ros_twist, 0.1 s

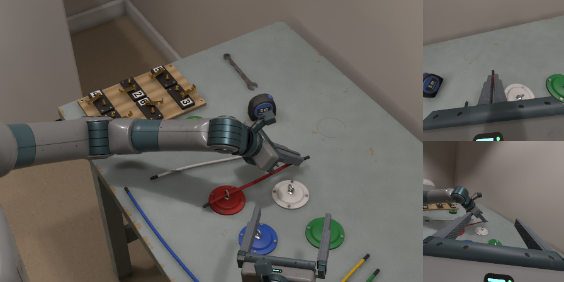R 637 -61 220, 63 77 -7, 77 -62 12, 128. L 812 204 47, 75 1 -66, 1 -100 0, 6. Camera 165 -744 1293, 28 63 -72, 91 -42 -2

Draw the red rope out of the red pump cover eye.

right_twist: {linear: {x: 0.000, y: 0.000, z: 0.000}, angular: {x: 0.00, y: 0.00, z: 0.00}}
right_gripper: {position: 0.128}
left_twist: {linear: {x: 0.170, y: 0.017, z: 0.006}, angular: {x: 0.01, y: -0.07, z: 0.05}}
left_gripper: {position: 0.000}
